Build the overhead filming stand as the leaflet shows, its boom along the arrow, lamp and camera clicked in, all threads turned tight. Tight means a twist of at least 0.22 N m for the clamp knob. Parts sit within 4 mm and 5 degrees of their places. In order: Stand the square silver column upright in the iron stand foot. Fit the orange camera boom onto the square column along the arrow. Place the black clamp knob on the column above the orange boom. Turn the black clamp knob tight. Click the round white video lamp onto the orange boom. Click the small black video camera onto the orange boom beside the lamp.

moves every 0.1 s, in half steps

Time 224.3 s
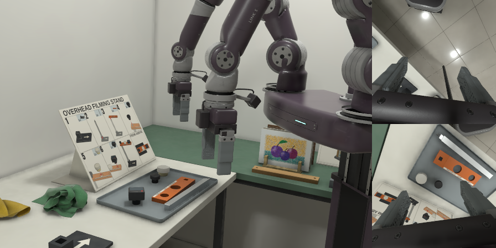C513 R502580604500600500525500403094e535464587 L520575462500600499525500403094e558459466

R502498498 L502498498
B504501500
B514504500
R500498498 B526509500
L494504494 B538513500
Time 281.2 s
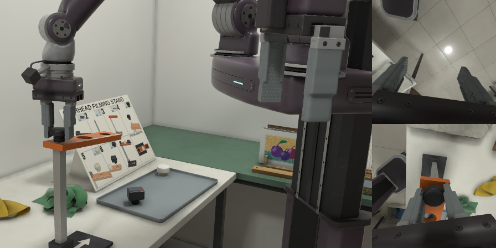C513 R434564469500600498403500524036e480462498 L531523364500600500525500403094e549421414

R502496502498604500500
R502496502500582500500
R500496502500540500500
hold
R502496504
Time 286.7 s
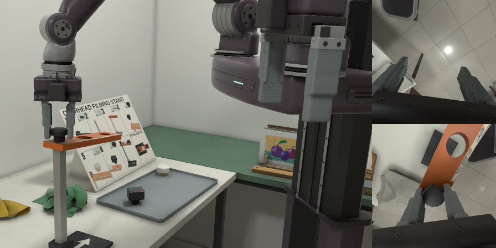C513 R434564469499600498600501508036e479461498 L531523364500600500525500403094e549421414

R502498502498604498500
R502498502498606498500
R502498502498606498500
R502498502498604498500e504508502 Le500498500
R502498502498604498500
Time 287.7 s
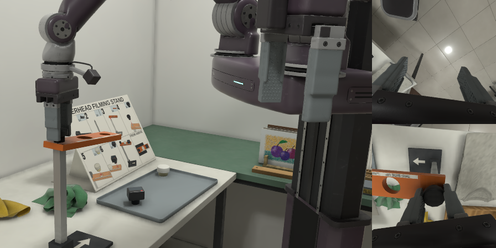C513 R434564469499600499467499405036e480462498 L531523364500600500525500403094e549420414

R502496502498604500500
R502496502498604500500
R502496502498604500500
R502496502498604500500
R502496502498606500500
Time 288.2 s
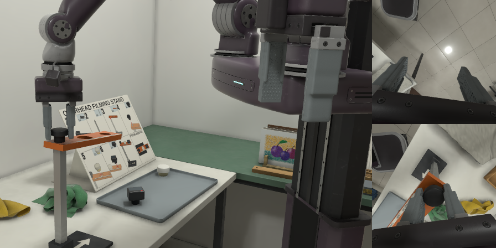C513 R434564469499600499403499475036e480462498 L531523364500600500525500403094e549420414

R500496502498606500500
R500496502498604500500
R500496502498604500500
R502496502498604500500
R502496504498582500500
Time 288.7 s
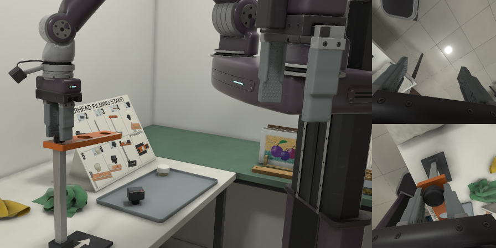C513 R434564469499600498424501565036e479462498 L531523364500600500525500403094e549420414

R502496504500540500500
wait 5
R502494504
hold
hold
R502494502500500502513
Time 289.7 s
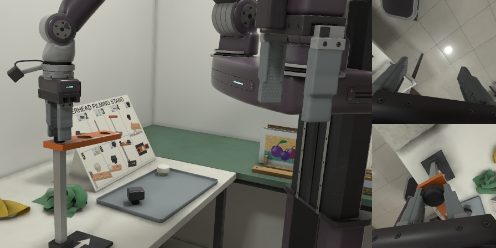C513 R434564469500600498431501573036e479462498 L531523364500600500525500403094e549420414

hold
R504496504500500500500
hold
R502500504500492500500
R502498502500454500500
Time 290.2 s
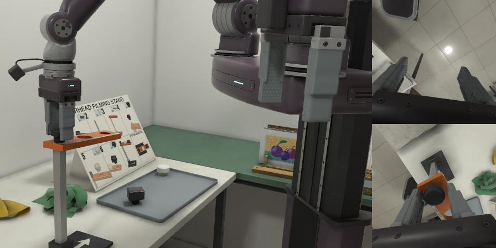C513 R434563469499600498426501568049e480461499 L531523364500600500525500403094e549420414

R502498502502412502500
R502498502502392502500
R502498502500390502500
R502498504500390502500
R502498504502390502500
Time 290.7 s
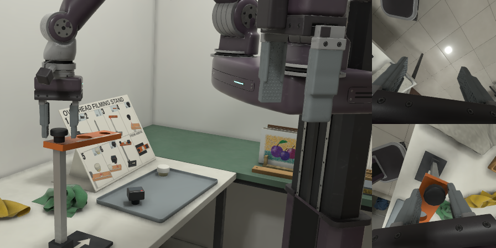C513 R435563470499600498403498474049e480461498 L531523364500600500525500403094e549420414

R502498502502390502500
R502500502500390500500
R502498502500390500500
R500498504502390502500
R500498504502388502500
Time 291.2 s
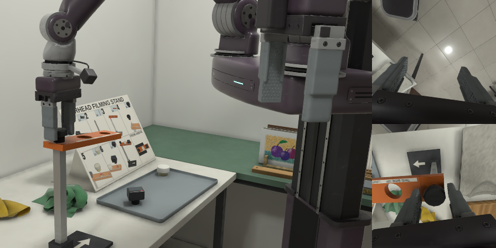C513 R434563470499600499473499404049e480461498 L531523364500600500525500403094e549420414

R502498502500390502500
R502498502500390502500
R502498502502390502500
R502498502502390502500
R502498502500390502500
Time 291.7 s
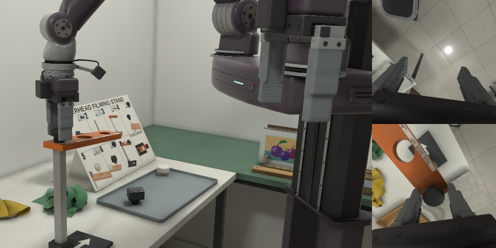C513 R435563469499600498570499428049e480461498 L531523364500600500525500403094e549420414

R502498504500388502500
R502498504502390502500
R500498502502390502500
R500498502502390502500
R502498502500390502500
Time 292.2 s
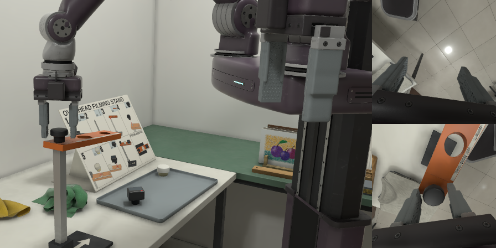C513 R434563469499600499597501524049e479461498 L531523364500600500525500403094e549420414

R502498502500390502500
R502498504502390502500
R502498504502390502500
R502500502500390502500
R502500502500396502500
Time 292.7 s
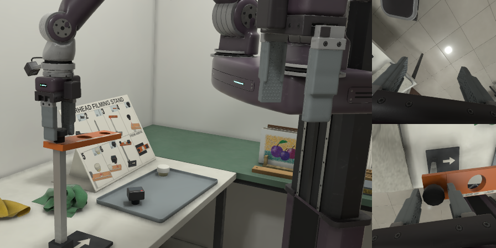C513 R434563469500600499528502596049e479461498 L531523364500600500525500403094e549420414

R502500504500422502500
R502500504500454502500
R502498502500480500500
R502498502
hold
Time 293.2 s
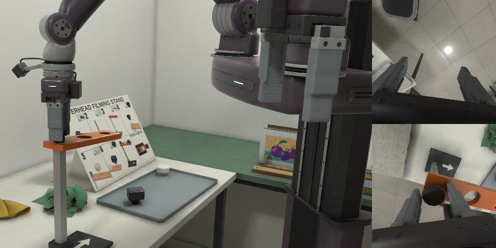C513 R435564469500600499498501600049e479461498 L531523364500600500525500403094e549420414

R502498502500500502481
R502498502
hold
hold
R502498504498508500500
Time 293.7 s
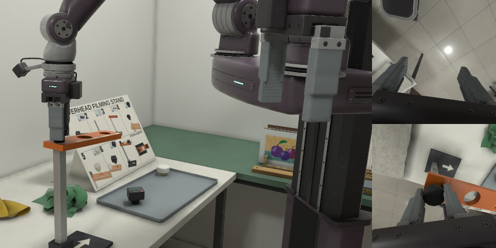C513 R435564469499600499498501600036e480461498 L531523364500600500525500403094e549420414

R502498504498544498500
R502498502498584498500e502508502 Le500498500
R502498502498602498500
R502498502498604498500
R502498504498604498500
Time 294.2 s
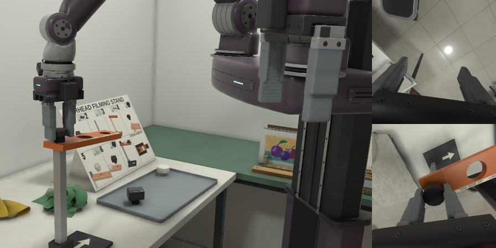C513 R434564469499600498571502570036e480462498 L531523364500600500525500403094e549420414

R502498504498606498500
R502498504498606498500
R502498504498604498500
R502498504500604498500
R502498504500606498500
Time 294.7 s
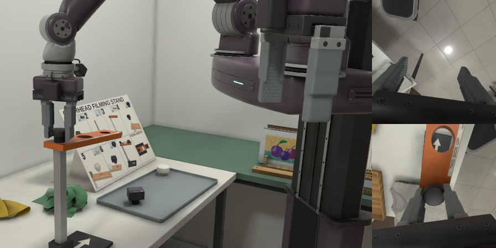C513 R434564469499600498598500479036e480462499 L531523364500600500525500403094e549420414

R502498504498606498500
R504498504498604498500
R504498504500604498500
R504498504500604498500
R504498504498604498500
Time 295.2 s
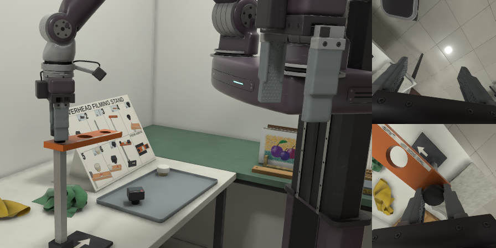C513 R434564469499600499536499407036e480461498 L531523364500600500525500403094e549420414

R504498504498606498500
R504498502498606498500
R502498502498604498500
R502498502498604498500
R502498504498606498500
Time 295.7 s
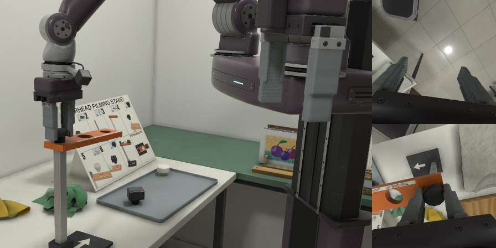C513 R434564469499600499442499419036e479461498 L531523364500600500525500403094e549420414

R502498502498606498500
R502498502498604498500
R502496502498604500500
R502496504498606500500
R502496502498606498500
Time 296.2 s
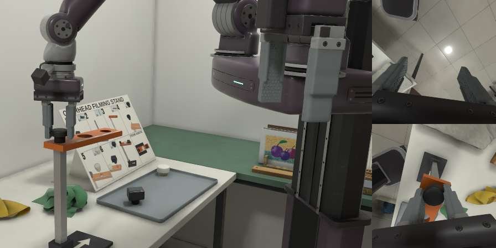C513 R435564469499600498400499505036e479461498 L531523364500600500525500403094e549420414

R502496502500604498500
R502496502500604498500
R502496502498598498500
R502496502498562500500
hold
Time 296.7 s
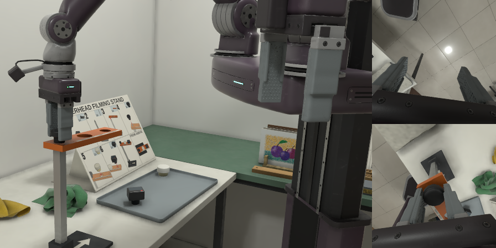C513 R434564469499600498431501572036e479461498 L531523364500600500525500403094e549420414

hold
R502496502500500500500
hold
hold
R502496504500500500513
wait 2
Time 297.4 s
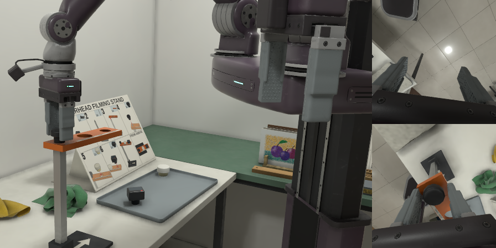C513 R434563469499600499431500573049e479461498 L531523364500600500525500403094e549420414

hold
R500500502500492500500
R500500502500454500500
R502498502500414502500
R502498504500396502500
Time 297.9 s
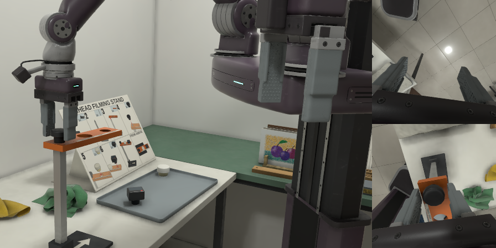C513 R434564469499600498407500537049e479461498 L531523364500600500525500403094e549420414

R502498504500394502500
R502498502502392502500
R502498502502392502500
R502498502500392502500
R502498504500392502500
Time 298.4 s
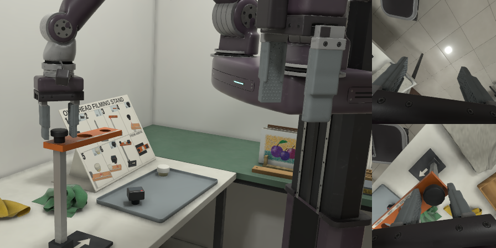C513 R434563469499600498420498440049e479461498 L531523364500600500525500403094e549420414

R502498504502392502500
R502498502502392502500
R502500502502394500500
R502500502502394500500
R502498504500392502500e504506502 Le500500498
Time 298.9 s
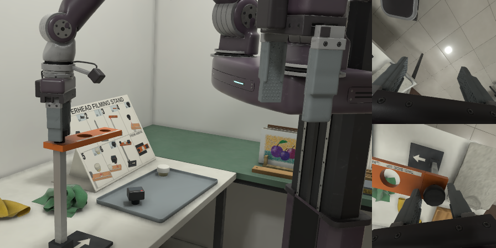C513 R434564469499600499508499400049e479461498 L531523364500600500525500403094e549420414

R502498504500392502500
R502498502502392502500
R502498502502392502500
R500498502500392502500
R500498502500392502500
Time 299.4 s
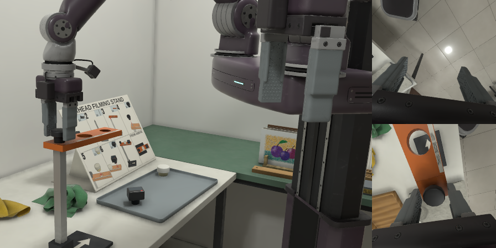C513 R434564469499600498589500455049e480462499 L531523364500600500525500403094e549420414

R502498504502392502500
R502498504502398502500
R502498502500424502500
R502500502500456502500
R502500502500480500500
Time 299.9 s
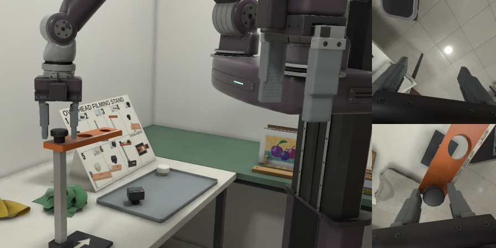C513 R434564469499600498597501523049e480462498 L531523364500600500525500403094e549420414

hold
hold
R502498504500502502481
hold
R502498502500500500500
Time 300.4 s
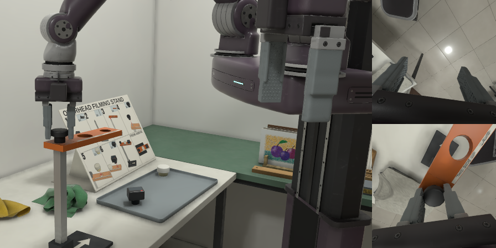C513 R434564469499600498597502523036e480461498 L531523364500600500525500403094e549420414

hold
R502498502500506500500
R502498504498542498500
R502498504498580498500
R502498502498596498500
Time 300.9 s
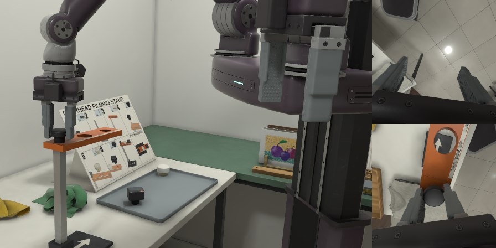C513 R434564469499600498599501484036e480462499 L531523364500600500525500403094e549420414

R502498502498600498500
R502498502498600498500
R502498502498600498500
R502498502498600498500
R502498502498600498500
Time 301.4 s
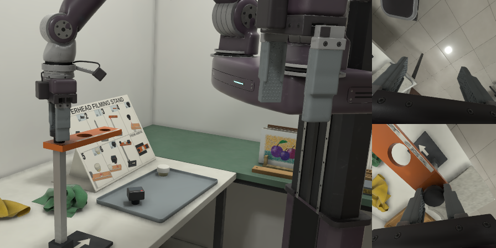C513 R434564469499600499545499411036e480462498 L531523364500600500525500403094e549420414

R502498502498600498500
R502498502498600498500
R502498502498600498500
R502498504498600498500
R502498504498600498500
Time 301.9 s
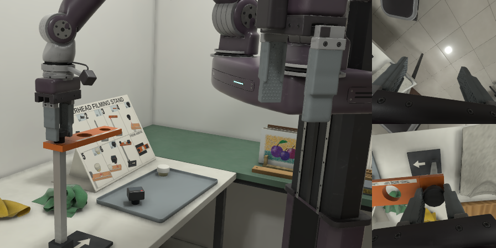C513 R434564469499600499454499411036e479462498 L531523364500600500525500403094e549420414

R502498504498600500500
R502498504498600500500
R502498502498600500500
R502498502498600500500
R502498504498600500500
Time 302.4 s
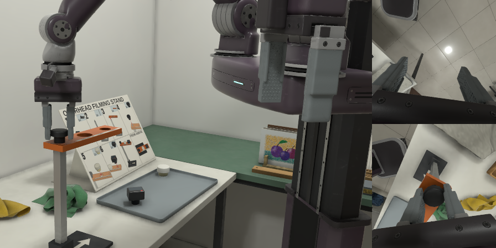C513 R434564469500600499401499485036e479461498 L531523364500600500525500403094e549420414

R502496504498600500500
R502496504498598500500
R502496504498588500500
R502496504500578500500
R504498502500562498500
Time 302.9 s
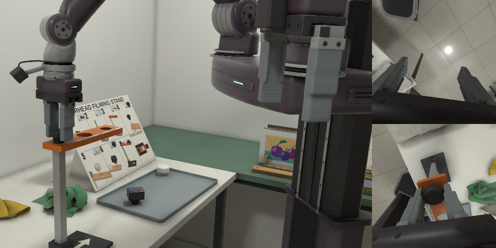C513 R434564469499600499421500561037e479461498 L531523364500600500525500403094e549420414

R502498502500544498500
R502498502500524500500
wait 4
R500498504
hold
hold
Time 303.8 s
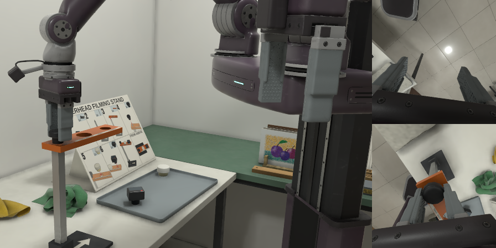C513 R434564469499600499430501572036e479461498 L531523364500600500525500403094e549420414

R500500502500502500516
hold
hold
hold
hold
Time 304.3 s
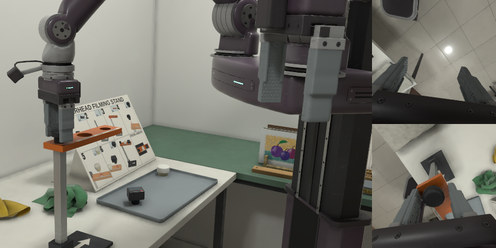C513 R434564469499600499431501572052e479462498 L531523364500600500525500403094e549420414

hold
hold
R502472504
R504446510
R513440536
R526448569500500500509
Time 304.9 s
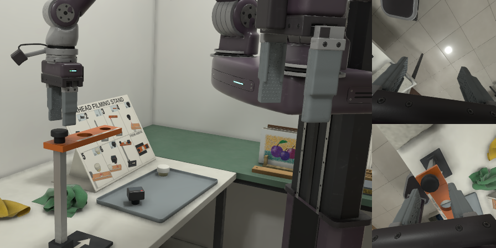C513 R436554474499600498431500572052e482455501 L531523364500600500525500403094e549420414

R535458597500498500500
R538470613
R542488619502498498500
R542504619502496498500e526476561 Le500498500
R540520617
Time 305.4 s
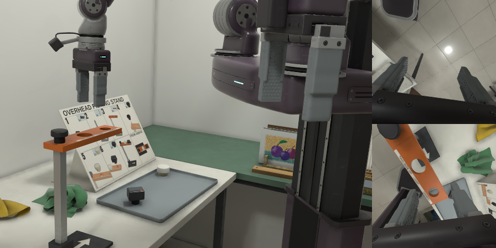C513 R446551504499600498429501570061e490442517 L531523364500600500525500403094e549420413

R542532615502498498500
R543542611502498498500
R541548609
R539554609502498500500
R541558609
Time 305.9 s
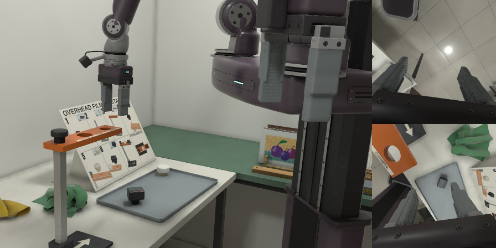C513 R457564533500600498428501569061e489444532 L531523364500600500525500403094e549420413

R541562605502498500500
R539564603
R539564603504498500500
R539566603504498500500
R539566601
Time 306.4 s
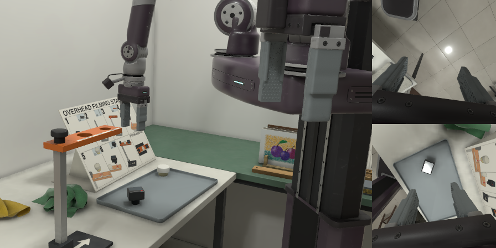C513 R466581560500600498426501568061e486456551 L531523364500600500525500403094e549420413

R539566603504498500500
R541566603
R539566601502498500500
R539564601502498500500
R539564601504498500500
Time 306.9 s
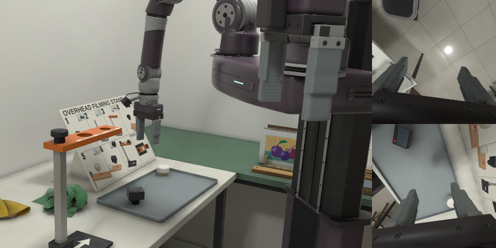C513 R476599587500600498425501566061e489473573 L531523365500600500525500403094e549420413

R539566601504498500500
R539566601
R539564597502498500500
R537560591
R530548575504498500500
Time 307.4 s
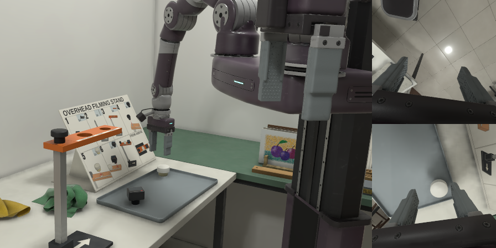C513 R485616612500600498424501565061e498493591 L531523365500600500525500403094e549420413

R520532553
R511516526
R506504508
hold
hold
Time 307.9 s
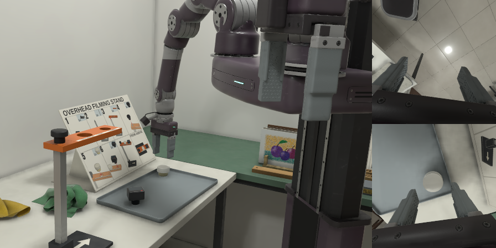C513 R487619617500600500424500565061e501498594 L531523365500600500525500403094e549420413

hold
hold
R500500498
R500500496
hold
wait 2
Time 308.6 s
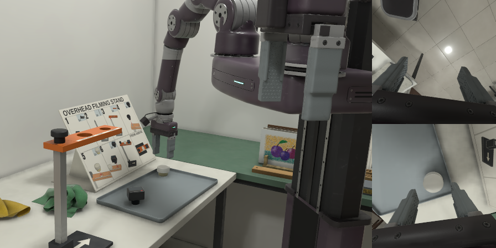C513 R487620617500600500424500565061e501499593 L531523365500600500525500403094e549420413

R502506500
R504518500
R504530498
R504538498
R502544500
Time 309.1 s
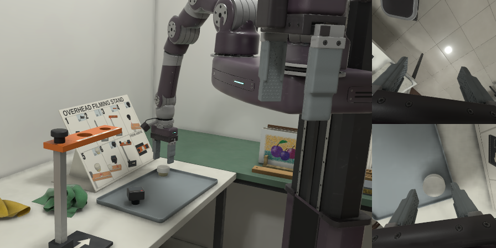C513 R488626617500600500424500565061e502505594 L531523365500600500525500403094e549420413

R502544498
R500534498
R500522498
hold
hold
